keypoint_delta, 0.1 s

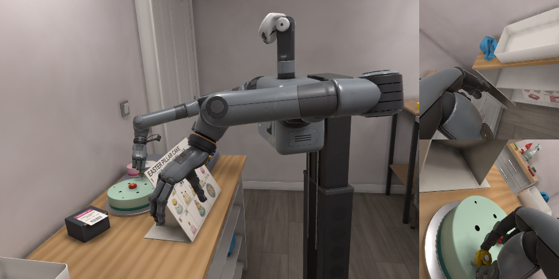R -373 564 1417, -18 98 -8, 13 -6 -99, 11, tips 16 26 123, 25 63 125, 6 45 63, -14 43 56. L -94 345 651, 0 100 0, 85 0 52, 96, tips 17 13 122, 29 -106 123, 6 -107 125, -18 -107 121. Base. Camera 671, -2 29 96, 100 8 0

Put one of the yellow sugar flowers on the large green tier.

R500503500500500488499501511t504515496i499485495m500500500r500499500 L500500500
